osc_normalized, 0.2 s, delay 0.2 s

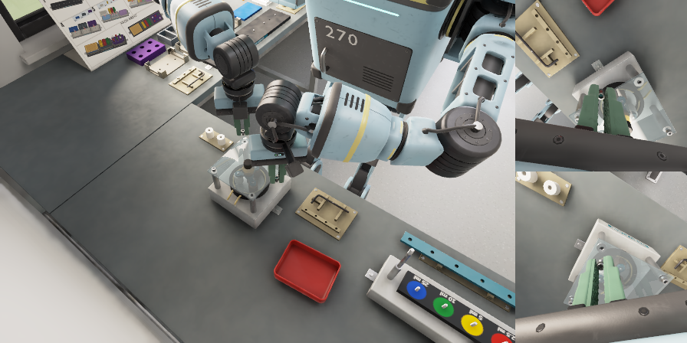R 437 -127 173, 0 0 -100, -65 76 0, 9. L 506 26 171, 1 -1 -100, 67 -74 1, 8. Base. Camera 872 272 781, -46 -38 -80, -60 80 -3

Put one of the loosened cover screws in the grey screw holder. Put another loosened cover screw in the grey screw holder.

[0.038, 0.011, 0.008, 0.000, 0.000, -0.618, 1.00, -0.080, 0.127, -0.072, -0.006, 0.008, -0.634, 0.99, 0.000, 0.000, 0.000]
